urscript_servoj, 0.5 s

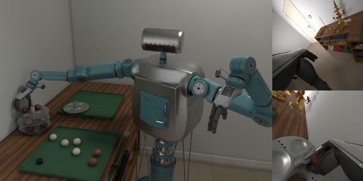R joints 73 54 -17 20 59 -62 -41, 540 -693 135, 0 0 -100, 99 -17 0, 35, tips 14 23 125, 21 72 126, 4 72 125. L joints 23 82 38 119 91 -107 25, 358 440 402, 0 0 -100, -100 0 0, 96, tips 15 12 123, 21 -106 124, 4 -106 125. Torso joints 279. Base. Camera 1150 709 841, -71 -59 -38, -65 76 2
servoj([1.2809, 0.9496, -0.2883, 0.3493, 1.0320, -1.0858, -0.7120]) # right
rq_move(163) # right
set_thumb([0.014, 0.023, 0.125]) # right
set_index([0.021, 0.072, 0.126]) # right
set_middle([0.004, 0.072, 0.125]) # right
servoj([0.4087, 1.4245, 0.6641, 2.0789, 1.5844, -1.8742, 0.4359]) # left
rq_move(0) # left
set_thumb([0.015, 0.012, 0.123]) # left
set_index([0.021, -0.106, 0.124]) # left
set_middle([0.004, -0.106, 0.125]) # left
set_torso([0.279])
set_base([0.000, 0.000, 0.0000])

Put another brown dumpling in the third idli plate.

servoj([1.2533, 1.0773, -0.2370, 0.4815, 1.0935, -1.2648, -0.7737]) # right
rq_move(133) # right
set_thumb([0.015, 0.016, 0.125]) # right
set_index([0.021, 0.077, 0.126]) # right
set_middle([0.004, 0.077, 0.126]) # right
servoj([0.4088, 1.4253, 0.6639, 2.0796, 1.5852, -1.8738, 0.4370]) # left
set_base([0.000, 0.000, -0.0004])
